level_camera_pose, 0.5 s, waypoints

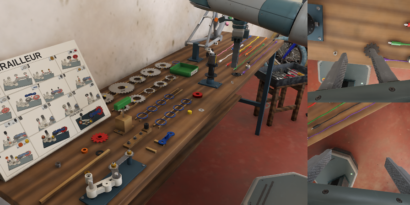R 714 315 1545, 0 100 0, 93 0 37, 128. L 383 470 1307, 0 100 -2, 34 2 94, 54. Base. Camera 1323, 0 46 89, 100 0 0
R679579636500600500593500537128 L596617577500600498534502594054 B500500500

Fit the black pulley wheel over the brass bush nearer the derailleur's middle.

R678579636 L601627585500600500532500595054
